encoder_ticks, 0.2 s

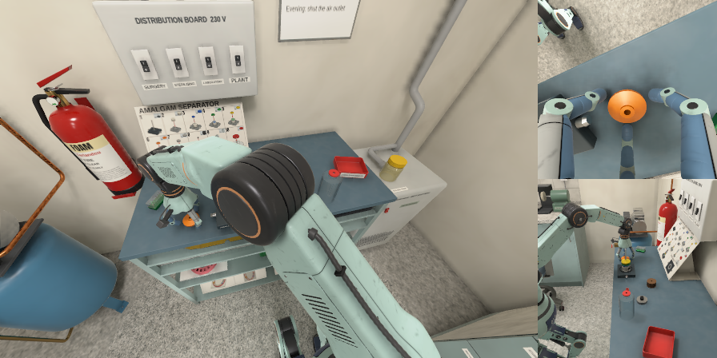R joints -41 38 70 -8 63 4, 446 395 25, 0 1 -100, 77 64 1, 68, tips 0 -42 147, 37 21 146, -36 21 147. Torso joints 161. Base. Head -11 46. Camera 60 194 573, 68 -14 -72, -20 -98 0
1582,2479,2847,1958,2768,2098,68,0,-42,147,37,21,146,-36,21,147,161,0,0,2048,1917,2570

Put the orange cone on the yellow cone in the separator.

1582,2478,2847,1958,2768,2098,59,0,-37,147,33,19,146,-32,19,147,161,0,0,2048,1915,2570
